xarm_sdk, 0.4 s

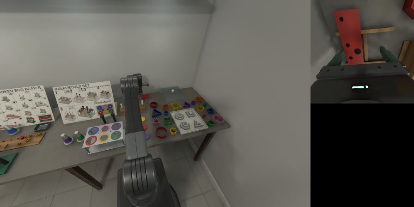R 803 -105 26, 0 0 -100, -100 2 0, 110. Base. Camera -85 -23 685, 73 -20 -65, -27 -96 0
arm.set_servo_cartesian([802.6, -105.0, 25.8, 179.9, -0.1, -90.9])
arm.set_gripper_position(848)
base.move(0.0, 0.0, 0.0)

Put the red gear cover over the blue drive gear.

arm.set_servo_cartesian([802.8, -105.1, 26.0, 179.8, 0.0, -90.9])
arm.set_gripper_position(512)
base.move(0.0, -0.1, 0.0)
